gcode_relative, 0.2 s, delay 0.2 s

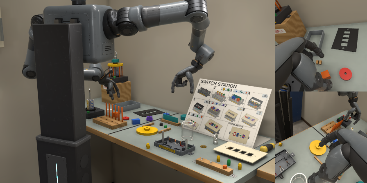R 353 -394 243, -31 -5 -95, 0 100 -5, 53, tips 17 -1 124, 28 94 125, 6 44 75, -13 40 66. L 486 72 139, -2 -34 -94, -99 -14 7, 39, tips 16 -8 123, 27 -84 125, 6 -43 74, -13 -40 66. Base. Camera -1151 -834 581, 89 41 -21, 42 -91 -1

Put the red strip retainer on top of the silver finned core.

T2 G91 G1 X2.2 Y-20.8 Z-24.9 A0.4 B-0.4 C-6.9 S38.7
